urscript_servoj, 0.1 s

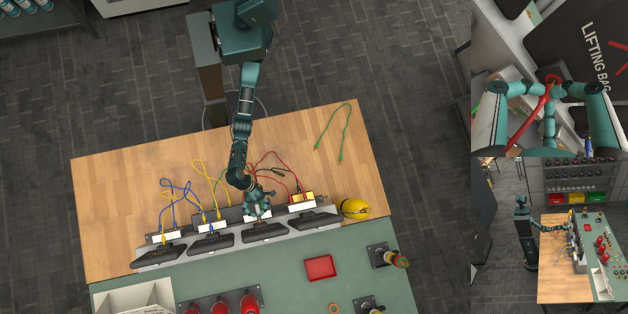R joints 111 49 72 47 -92 33, -39 -684 263, 2 -91 -41, -87 -22 45, 13, tips 0 -17 136, 8 5 133, -15 9 135. Torso joints 623. Base. Camera -122 -563 1482, 3 14 -99, 98 -22 0
servoj([1.9323, 0.8600, 1.2600, 0.8237, -1.6112, 0.5694])
rq_move(233)
set_thumb([0.000, -0.017, 0.136])
set_index([0.008, 0.005, 0.133])
set_middle([-0.015, 0.009, 0.135])
set_torso([0.623])
set_base([0.000, 0.000, 0.0000])

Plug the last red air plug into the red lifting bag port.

servoj([1.9337, 0.8605, 1.2495, 0.8240, -1.6039, 0.5605])
rq_move(255)
set_thumb([-0.001, 0.002, 0.121])
set_index([-0.003, -0.001, 0.125])
set_middle([0.008, -0.007, 0.110])
set_base([0.000, 0.000, -0.0001])
